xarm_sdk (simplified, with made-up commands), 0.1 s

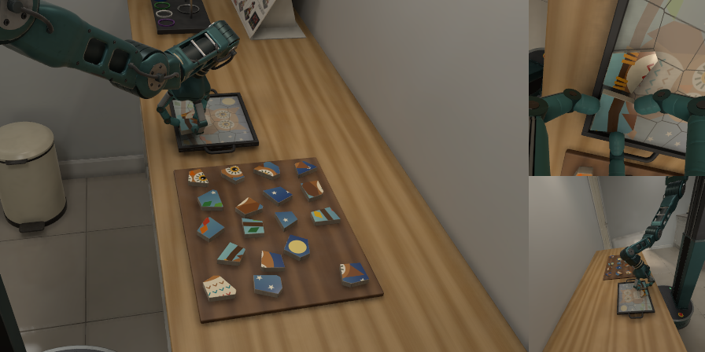R 327 425 35, 0 0 -100, 100 -6 0, 43, tips 0 -30 137, 26 15 136, -26 15 136. Base. Camera 346 -717 809, 12 77 -63, 99 -9 7
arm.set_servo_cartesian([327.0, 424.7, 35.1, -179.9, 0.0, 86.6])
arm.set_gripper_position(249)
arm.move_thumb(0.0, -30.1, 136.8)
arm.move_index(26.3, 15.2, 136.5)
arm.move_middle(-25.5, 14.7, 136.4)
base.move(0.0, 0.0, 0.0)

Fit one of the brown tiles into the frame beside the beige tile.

arm.set_servo_cartesian([327.2, 424.5, 28.8, -179.9, 0.0, 86.8])
arm.set_gripper_position(164)
arm.move_thumb(0.0, -22.2, 132.8)
arm.move_index(17.3, 7.2, 132.1)
arm.move_middle(-15.5, 7.7, 130.3)
